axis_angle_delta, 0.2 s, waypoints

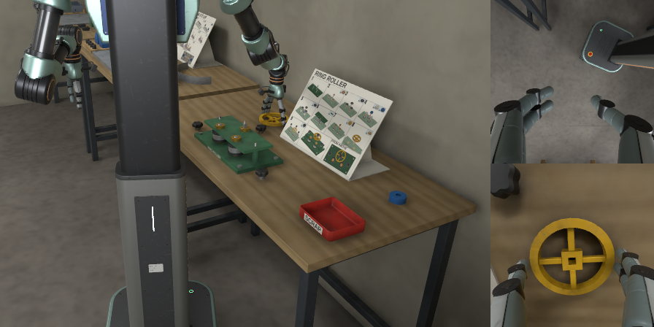R 487 -496 888, 0 0 -100, 93 38 1, 126, tips 0 -74 146, 12 72 147, -12 72 147. L 284 271 1041, 0 0 -100, -95 -33 0, 55, tips 0 37 145, 12 -35 147, -12 -36 147. Base. Camera -1534 -87 1687, 89 -13 -45, -13 -99 3

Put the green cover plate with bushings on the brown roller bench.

right position: -0.2 0.2 2.8; rotation: 0.05 0.08 -1.00 1.0; thumb: 0.0 0.0 0.0; index: 0.0 0.0 0.0; middle: 0.0 0.1 0.0
left position: 0.0 0.0 0.0; rotation: 0.18 -0.98 -0.05 0.1; gripper: 5.6; thumb: 0.0 0.1 0.0; index: 0.0 -0.1 0.0; middle: 0.0 0.0 0.0
base: 0.0 0.0 0.0
